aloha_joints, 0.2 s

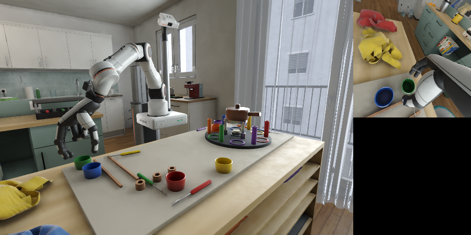R joints 45 43 72 -49 65 82, 527 -579 76, 24 3 -97, -57 -80 -17, 78, tips 21 17 177, 34 116 178, 9 116 178, -14 57 94, -30 55 85. Torso joints 511. Base. Camera 1232 -634 315, -81 55 -20, 57 82 -3
[0.788, 0.747, 1.253, -0.859, 1.143, 1.435, 0.57, 0.021, 0.017, 0.177, 0.034, 0.116, 0.178, 0.009, 0.116, 0.178, -0.014, 0.057, 0.094, -0.030, 0.055, 0.085, 0.511, 0.000, 0.000, 0.000]

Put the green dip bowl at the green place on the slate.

[0.787, 0.754, 1.261, -0.859, 1.129, 1.448, 0.55, 0.021, 0.020, 0.177, 0.034, 0.114, 0.178, 0.009, 0.114, 0.178, -0.014, 0.057, 0.093, -0.030, 0.055, 0.085, 0.511, 0.000, 0.000, 0.000]
